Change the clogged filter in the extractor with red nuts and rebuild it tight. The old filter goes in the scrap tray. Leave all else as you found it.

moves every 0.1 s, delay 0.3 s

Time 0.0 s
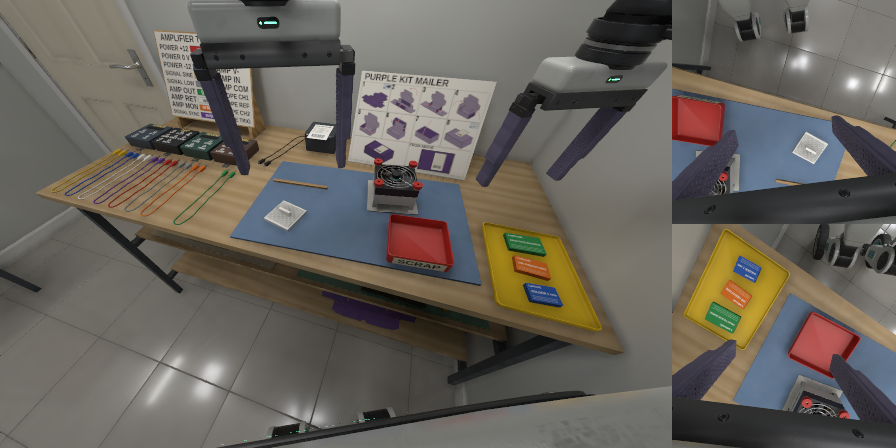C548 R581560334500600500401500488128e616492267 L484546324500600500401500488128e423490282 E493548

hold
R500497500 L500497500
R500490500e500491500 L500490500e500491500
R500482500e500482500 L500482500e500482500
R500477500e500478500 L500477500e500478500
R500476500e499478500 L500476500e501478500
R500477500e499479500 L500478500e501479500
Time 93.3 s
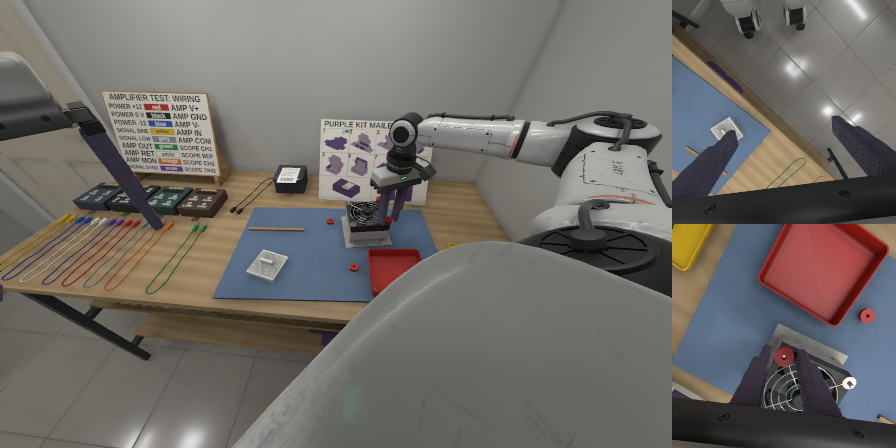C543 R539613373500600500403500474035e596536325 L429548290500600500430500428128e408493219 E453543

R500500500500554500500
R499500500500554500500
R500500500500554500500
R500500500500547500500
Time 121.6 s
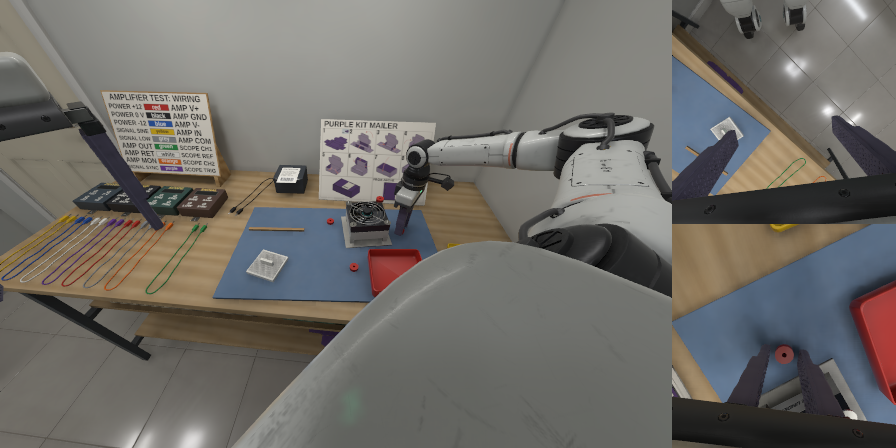C543 R555630382500600500441500419038e596535325 L429548290500600500430500428128e408493219 E453543

R497466502500548500500
R494472505499547500500
R489480511499547500500
R484487515500548500500
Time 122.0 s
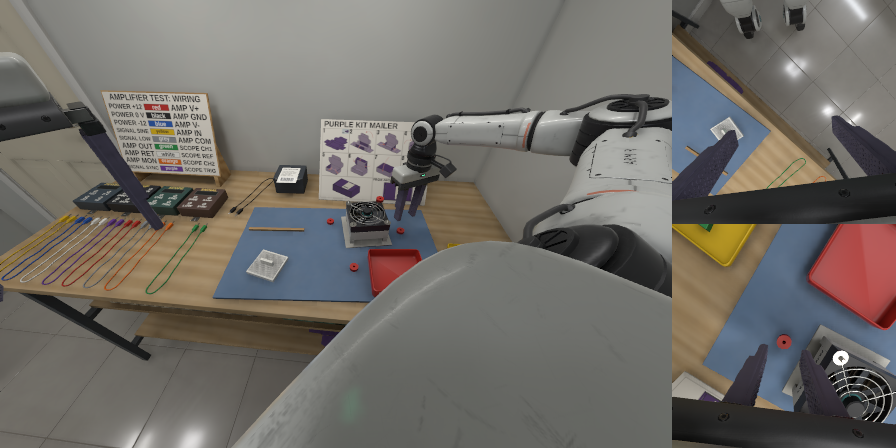C543 R555614383500600500404500471044e598529323 L429548290500600500430500428128e408493219 E453543

R481494518500548500500
R480499519500548500500
R481501518500548500500
R482501516500547500500
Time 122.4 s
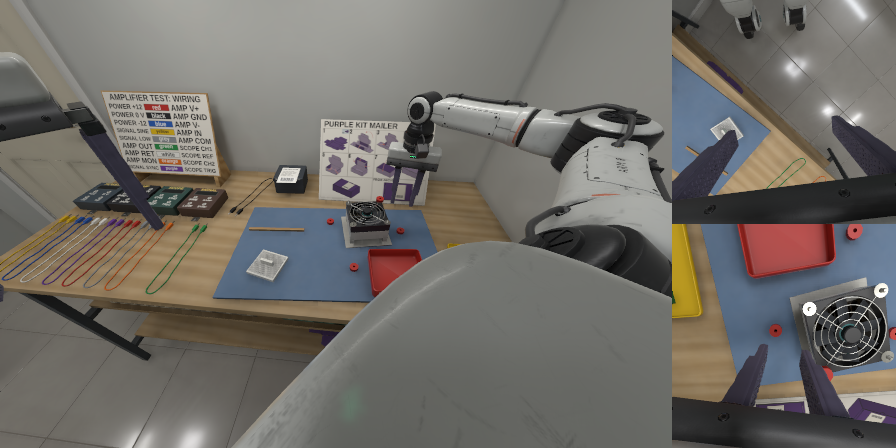C543 R550605387500600500409500541044e595536326 L429548290500600500430500428128e408493219 E453543

R484502514501547499500
R487505513501547499500e480508509
R490508510501547500500
R494509507500544500500
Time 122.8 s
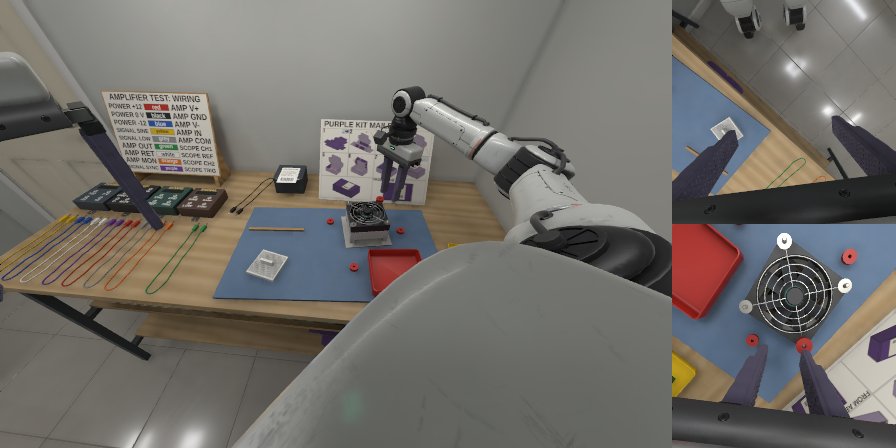C543 R542604395499600499460500592044e583551333 L429548290500600500430500428128e408493219 E453543

R497506503500528500500
R499502501
R500500500501501500500
R500500500
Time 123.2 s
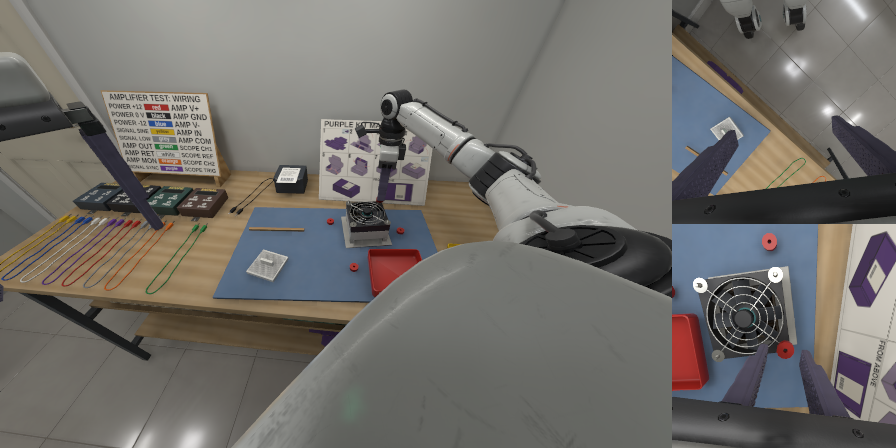C543 R538607399500600499528501596044e575555336 L429548290500600500430500428128e408493219 E453543

hold
R500501500
R500506500
R500511500
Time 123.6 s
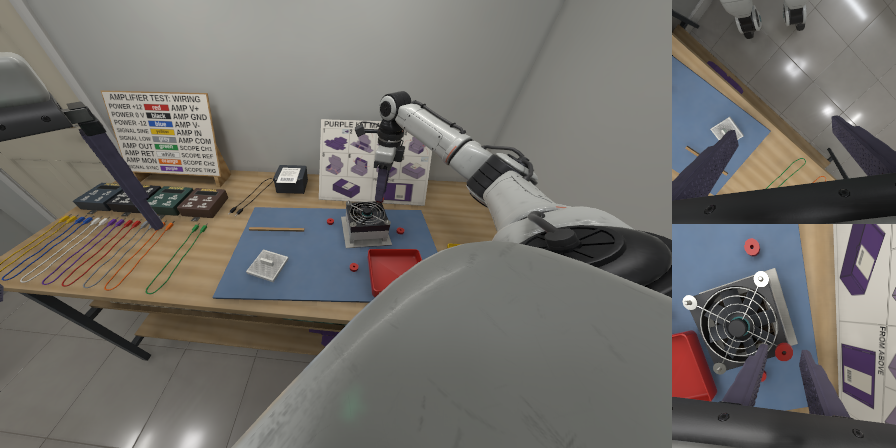C543 R537608399500600500537500593044e575555336 L429549290500600500430500428128e408493219 E453543

R500512500
R500509500
R500505500
hold
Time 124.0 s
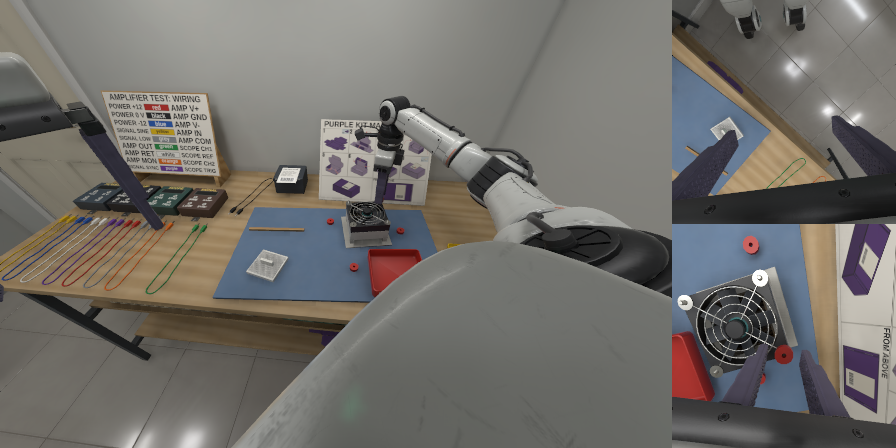C543 R538612399500600500537500593044e575556336 L429549290500600500430500428128e408493219 E453543

hold
R500500500500500500460
R501500500500500500460
R501500500500500500460
hold
R499500500500500500466
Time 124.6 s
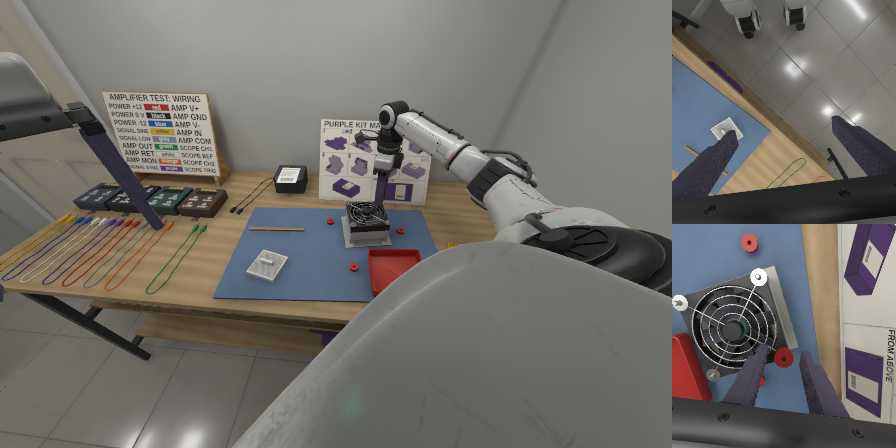C543 R537613399500600500537500593044e575557335 L429549290500600500430500428128e408493219 E453543

hold
R500500500500498500500
R500500500500489500500
R500500500500477500500
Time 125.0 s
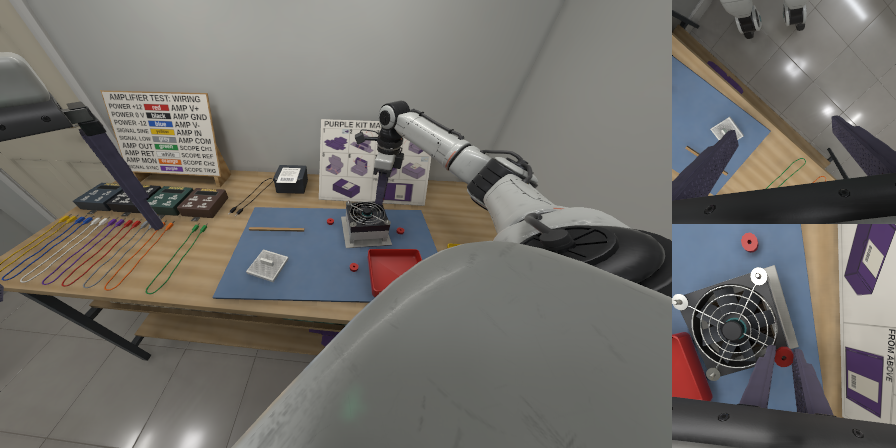C543 R538613399500600500536500593024e576557335 L429548290500600500430500428128e408493219 E453543

R500500500500463500500
R500500500500453500500
R500500500500449500500
R500500500500448500500
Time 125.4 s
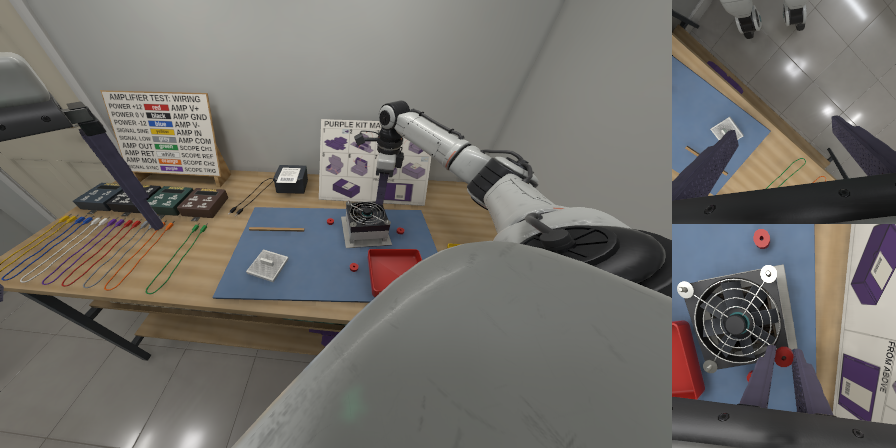C543 R538613399500600500520500598023e576556335 L429549290500600500430500428128e408493219 E453543

R500500500500447500500
R500500500500447500500
R500500500500448500500
R500500500500448500500
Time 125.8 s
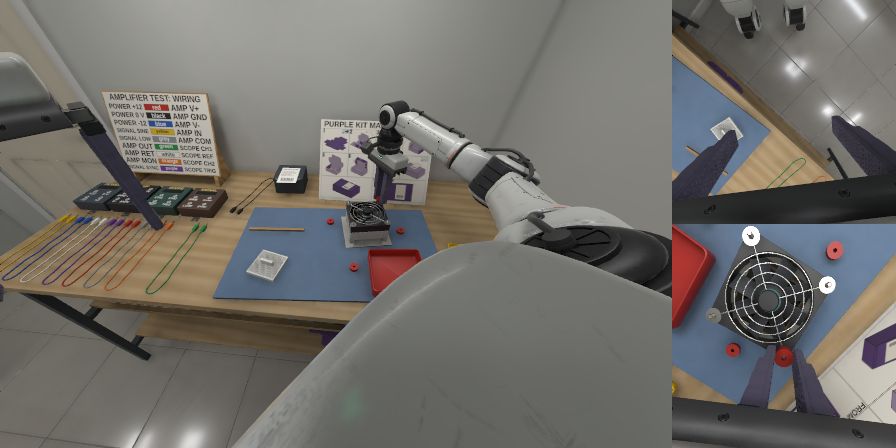C543 R538613399500600500448500585023e576556335 L429549290500600500430500428128e408493219 E453543

R500500500500447500500
R500500500500447500500
R499500500500447500500e502494500
R499500500500448500500
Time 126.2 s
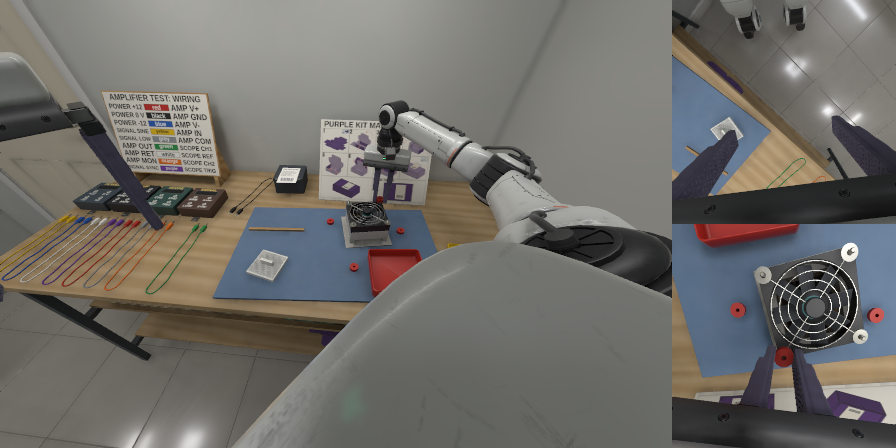C543 R538613399500600500402500522023e576555336 L429549290500600500430500428128e408493219 E453543

R499500500500448500500
R499500500500447500500
R499500500500447500500
R499500500500447500500
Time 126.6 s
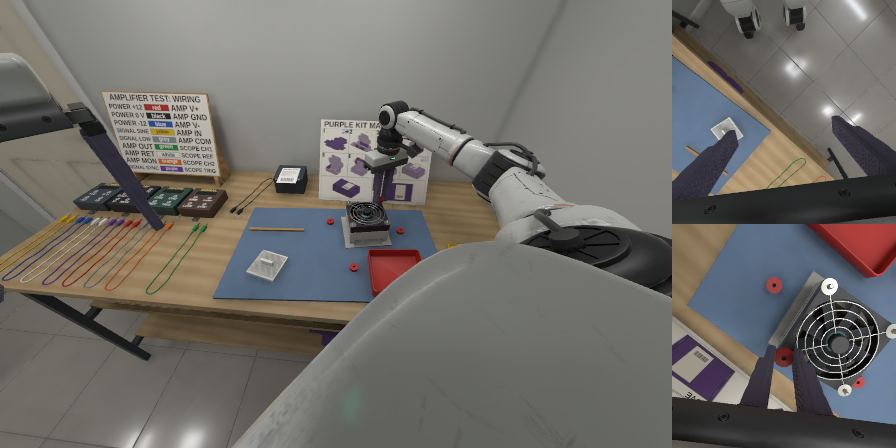C543 R538613399500600500416500445023e577553336 L429549290500600500430500428128e407493219 E453543

R499500500500447500500
R499500500500448501500
R499500500500448501500
R499500500500447500500
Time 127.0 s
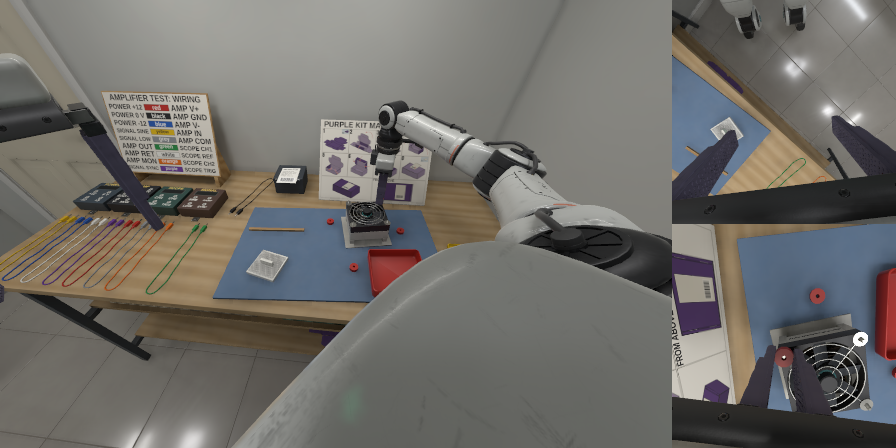C543 R538613399500600500481500402023e577552336 L429549290500600500430500428128e407493219 E453543

R499500500500447500500
R499500500500448500500
R499500500500448500500
R499500500500449500500
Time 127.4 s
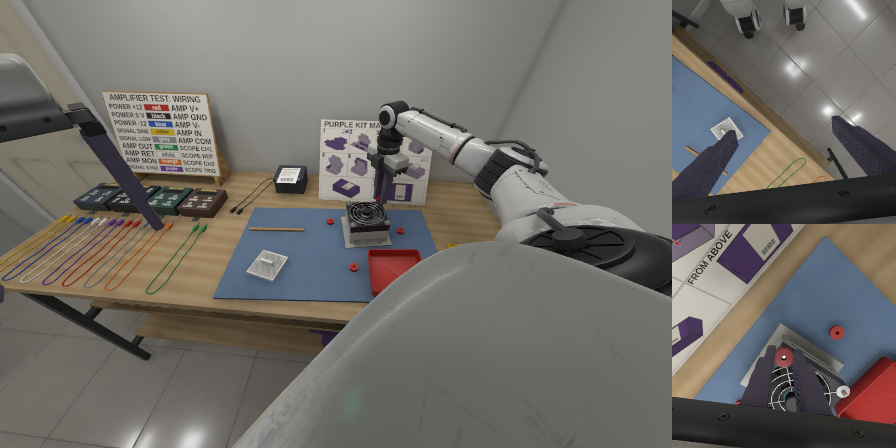C543 R538613399500600500558500418023e577552336 L429549290500600500430500428128e407493219 E453543

R499500500500458500500
R499500500500470500500
R500500500500484500500
hold
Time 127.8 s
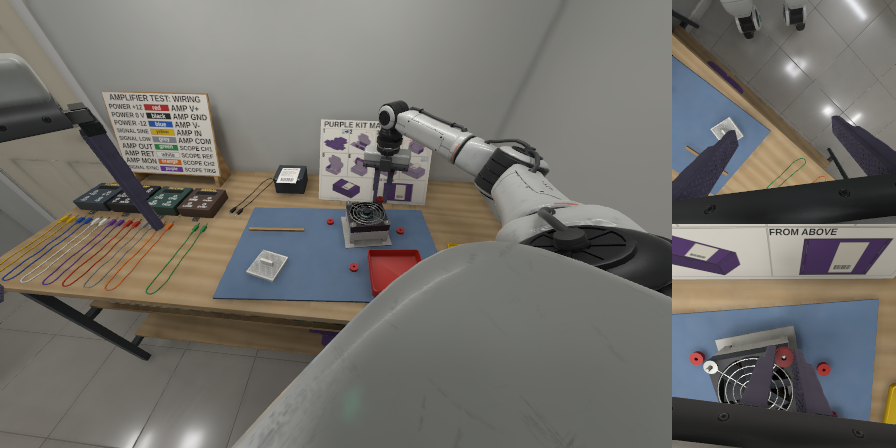C543 R538613399500600500599500483023e577551336 L429549290500600500430500428128e407493219 E453543

hold
R499500500499500500511
hold
hold
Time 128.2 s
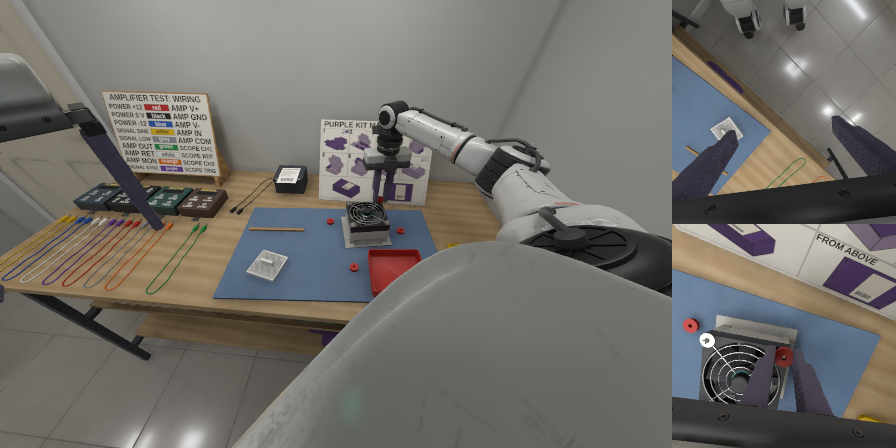C543 R538613399500600500599500511023e577551336 L429549290500600500430500428128e407493219 E453543

hold
R501500500500503500500
R501500500500515500500
R501500500500529500500
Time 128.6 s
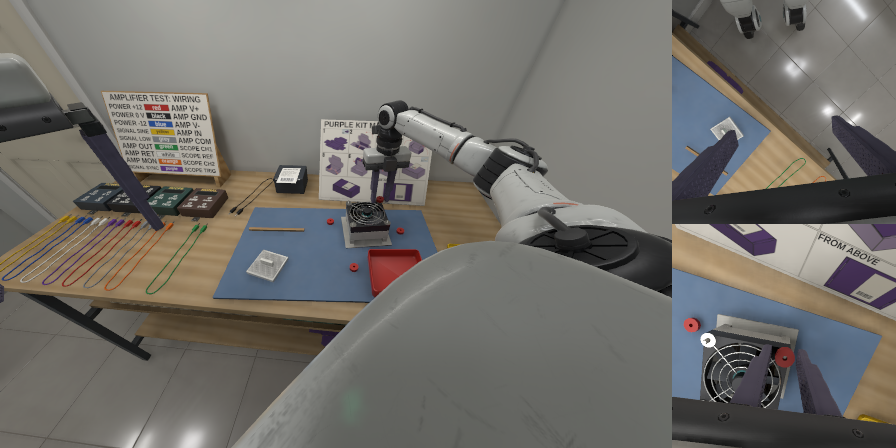C543 R537613399500600500599500512034e577552336 L429549290500600500430500428128e407493219 E453543

R500500500500542500500e502496500
R500500500500550500500
R500499500500554500500
R500500500500555500500
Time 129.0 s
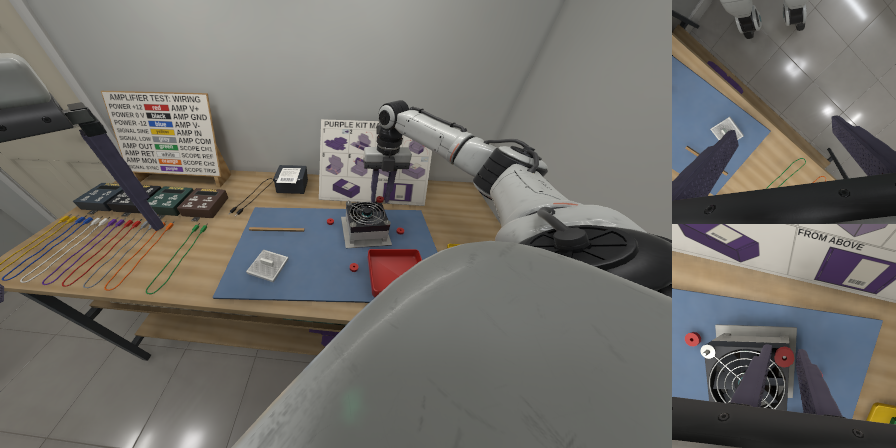C543 R538613399500600500599500489034e577552336 L429549290500600500430500428128e407493219 E453543

R500500500500555500500
R500500500500555500500
R500500500500554500500
R500500499500554500500
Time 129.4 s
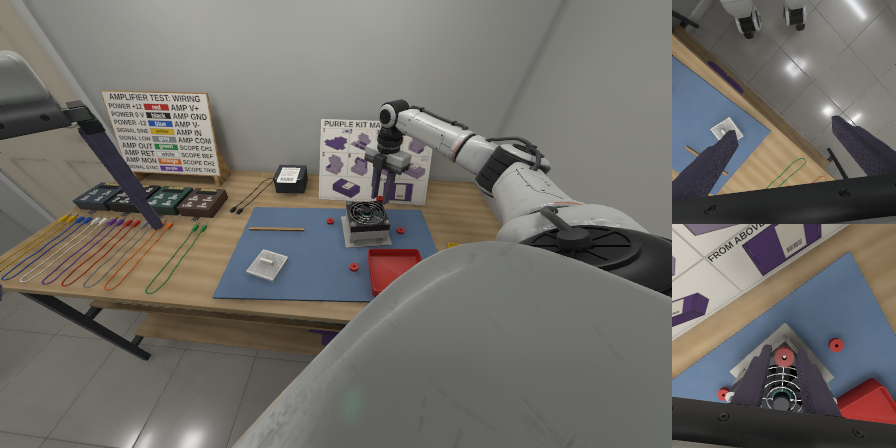C543 R538613399500600500561500421034e577551336 L429548290500600500430500428128e408493219 E453543

R500500500500555500500
R500500500499555500500
R500500500499555500500
R500501500500555500500
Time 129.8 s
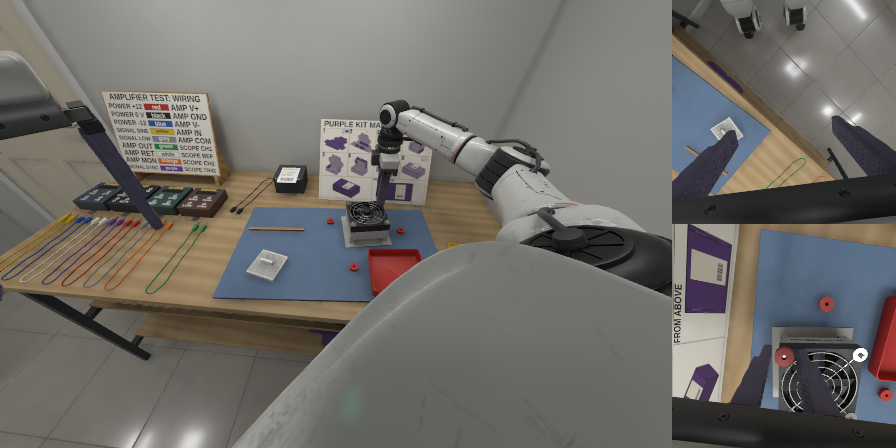C543 R538613399500600500483500401034e578552336 L429548290500600500430500428128e408493219 E453543

R500500500500555500500
R500500500500555500500
R500500500500554500500
R500500500499554500500e499500500
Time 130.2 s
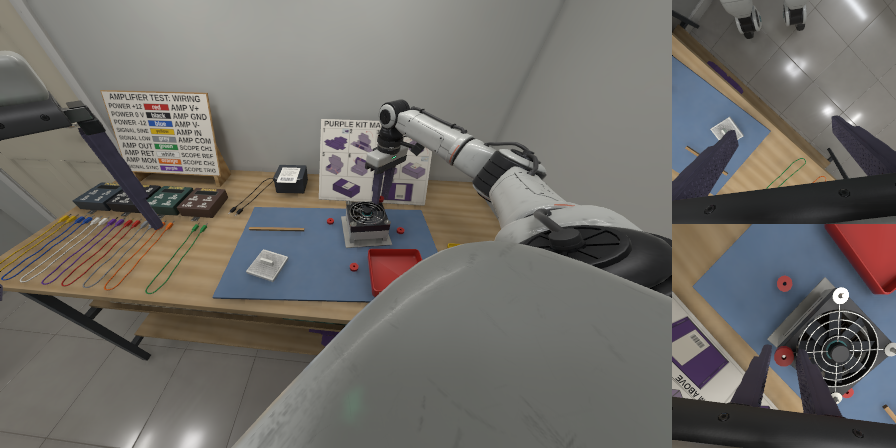C543 R538613399500600500415500447034e577553336 L429548290500600500430500428128e408493219 E453543

R500500500499555500500
R500500500500555500500
R500500500500555500500
R500500500500555500500
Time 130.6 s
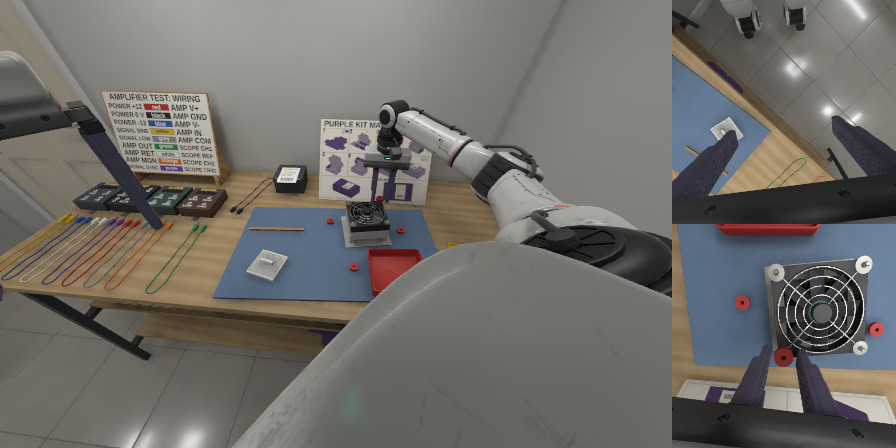C543 R538613399500600500404500526034e576554336 L429548290500600500430500428128e408493219 E453543

R500500500500554500500
R500500500500553500500
R500500500500546500500
R500500500500536500500
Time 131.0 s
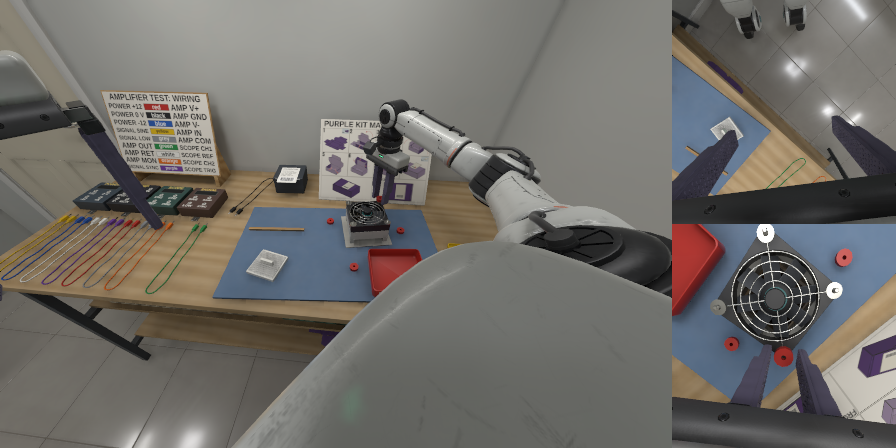C543 R538613399500600500455500590034e576555336 L429548290500600500430500428128e408493219 E453543

R500500500500521500500
hold
hold
R500500500500499500466
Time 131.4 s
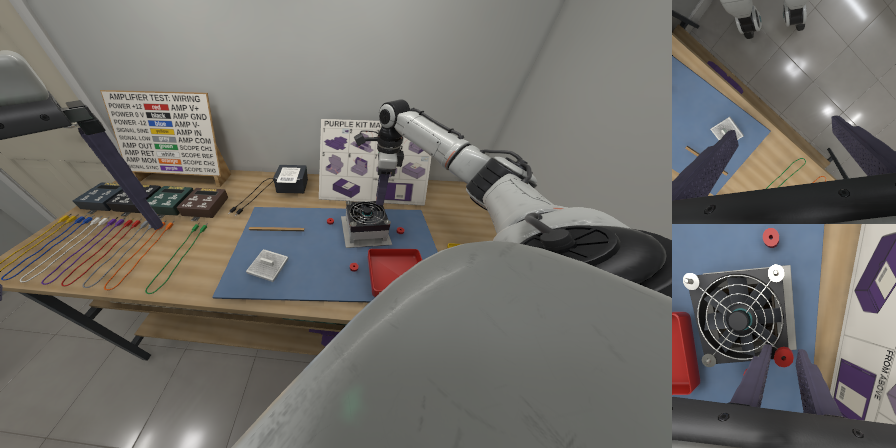C543 R538613399500600500522500597034e575557335 L429548290500600500430500428128e408493219 E453543

hold
hold
hold
hold
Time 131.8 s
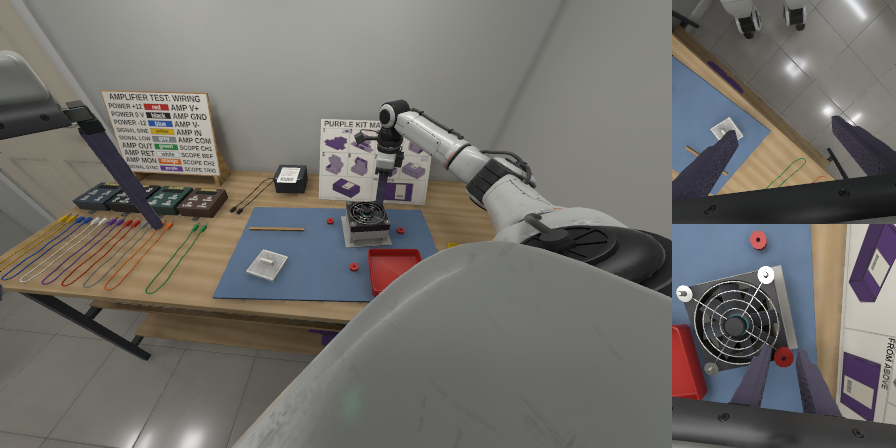C543 R538613399500600500528500596034e575557335 L429548290500600500430500428128e408493219 E453543

hold
R500500500500498500500
R500500500500485500500
R500500500500470500500e502495500
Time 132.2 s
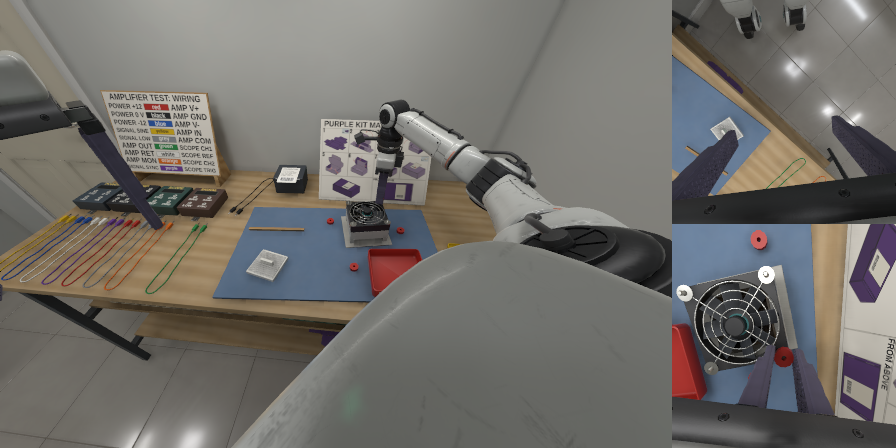C543 R538613399500600500528500596025e575557335 L429548290500600500430500428128e408493219 E453543

R500500500500457500500
R500500500500449500500
R500500500500446500500
R500500500500446500500
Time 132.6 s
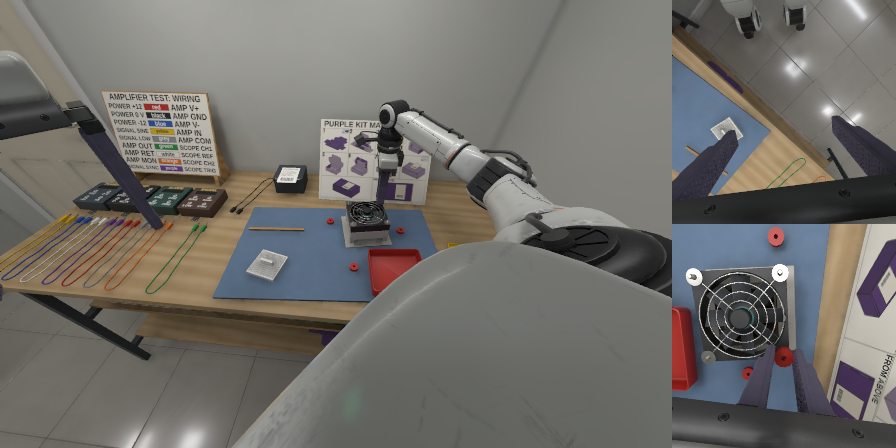C543 R538613399500600500505500600025e576556336 L429548290500600500430500428128e408493219 E453543

R500500500500445500500
R500500500500445500500
R500500500500445500500
R500500501500445500500
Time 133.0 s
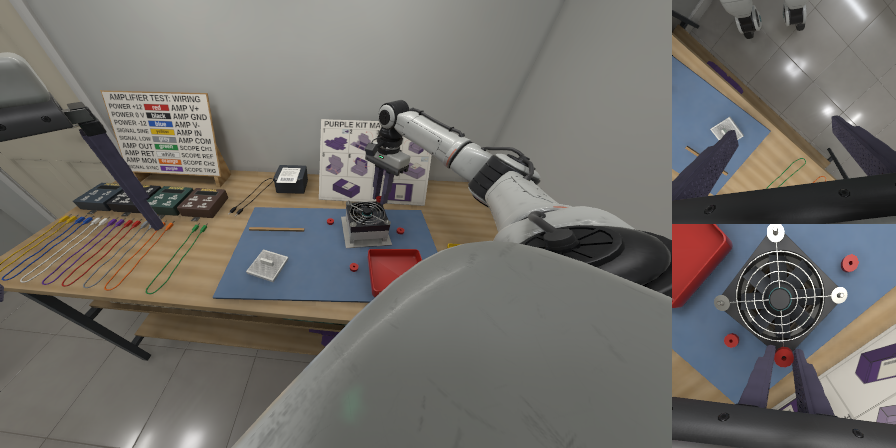C543 R538613399500600500432500574025e576555336 L429549290500600500430500428128e408493219 E453543

R500500501500445501500
R500500501500446501500
R499500500500446501500
R499500500500445501500e503494500
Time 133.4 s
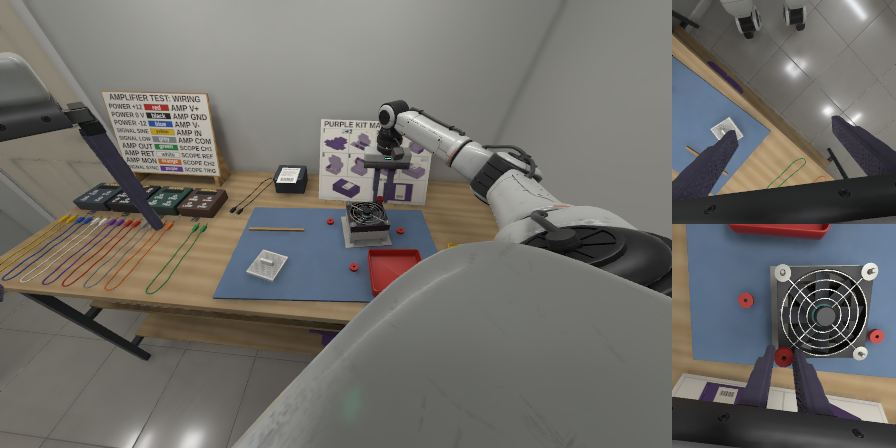C543 R538613399500600500400500499025e576554336 L429549290500600500430500428128e408493219 E453543

R499500500500445501500
R499500500500445500500
R499500500500445500500
R499500500500445500500
